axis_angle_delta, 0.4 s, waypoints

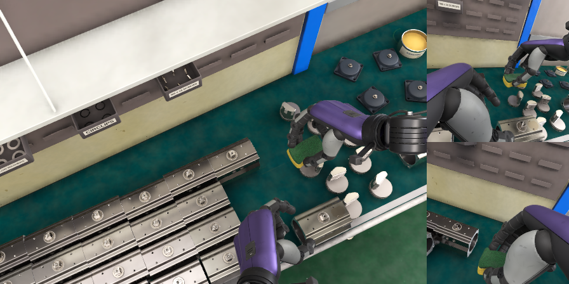R 744 -251 174, 5 39 -92, 100 -8 2, 43, tips 26 44 219, 42 112 220, 11 114 220, -17 71 113, -38 69 102. L 556 -100 206, -7 -70 -71, -100 8 3, 46, tips 26 -32 218, 26 -132 219, 11 -76 130, -18 -70 115, -37 -68 104. Camera 420 196 1322, 38 -18 -91, -50 -87 -3

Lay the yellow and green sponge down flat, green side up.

right position: 8.4 2.1 -3.2; rotation: -0.04 -0.14 -0.99 9.5; gripper: 2.8; thumb: 0.0 0.7 -0.1; index: -0.1 -0.4 -0.1; middle: 0.0 -0.4 -0.1; ring: 0.0 0.0 0.0; little: 0.1 0.0 -0.1
left position: 0.0 0.5 0.6; rotation: 0.10 0.34 -0.93 0.5; gripper: 4.5; thumb: 0.0 0.0 0.0; index: 0.0 0.0 0.1; middle: 0.0 0.0 0.0; ring: 0.0 -0.1 0.0; little: 0.0 0.0 0.0
